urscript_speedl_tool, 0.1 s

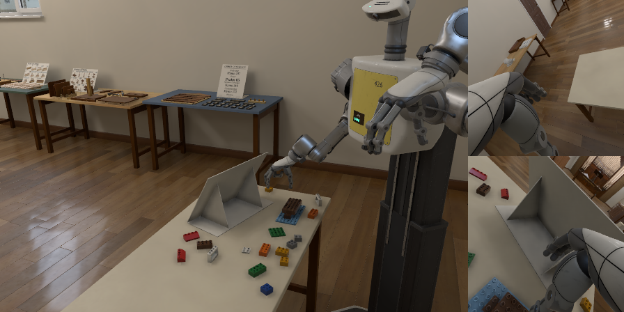R 196 765 1672, -1 100 0, -98 -1 22, 87, tips 10 -1 134, 26 102 136, 6 103 136, -11 43 71. L 317 250 748, 0 100 0, 95 0 32, 104, tips 9 10 133, 25 -112 135, 6 -113 135, -11 -113 131. Base. Camera 917, -1 34 94, 100 2 0

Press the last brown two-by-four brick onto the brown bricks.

speedl(in_tool([0.160, 0.151, -0.049, -0.01, 0.08, -0.34]), a=5) # right
rq_move(43) # right
set_thumb([0.000, 0.000, 0.000]) # right
set_index([0.000, 0.000, 0.000]) # right
set_middle([0.000, 0.000, 0.000]) # right
set_ring([0.000, 0.000, 0.000]) # right
speedl(in_tool([0.000, 0.000, 0.000, 0.00, 0.00, 0.00]), a=5) # left
rq_move(0) # left
set_thumb([0.000, 0.000, 0.000]) # left
set_index([0.000, 0.000, 0.000]) # left
set_middle([0.000, 0.000, 0.000]) # left
set_ring([0.000, 0.000, 0.000]) # left
set_base([0.000, 0.000, 0.00])
